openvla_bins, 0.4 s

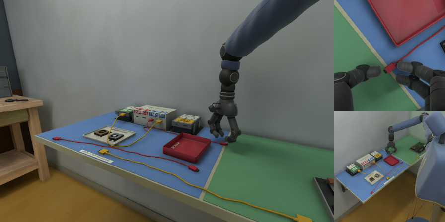R 243 119 728, -1 97 26, -37 -24 90, 31, tips 0 -28 158, 15 26 160, -15 25 160. Base. Camera 332, 2 -97 -26

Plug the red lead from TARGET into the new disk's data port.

118 127 130 132 189 147 38 128 129 128 128 128 129 128 128 128 128 128 128
